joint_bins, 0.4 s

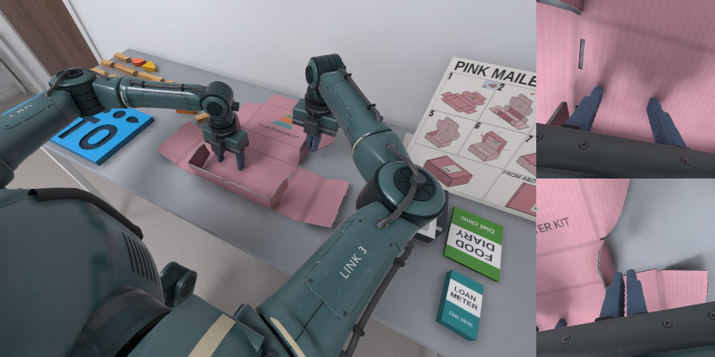R joints 87 22 -84 64 85 -94 43, 579 -143 834, 0 -1 -100, -1 -100 1, 5. L joints 82 22 -90 90 83 -88 68, 472 59 775, 0 0 -100, -1 -100 0, 59. Torso joints 262. Base. Camera 114 -257 1303, 53 29 -80, 46 -89 -1

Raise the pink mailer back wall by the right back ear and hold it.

138 113 128 107 132 121 122 102 127 128 127 128 127 129 128 140 131 128 128 128
